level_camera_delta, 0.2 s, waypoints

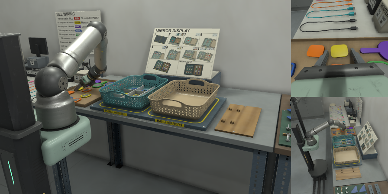R -440 476 1582, -70 64 31, 41 0 91, 72. Base. Camera 479, -1 33 94, 100 4 0

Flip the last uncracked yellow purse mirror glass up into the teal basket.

R500500500500500500485 B500500500
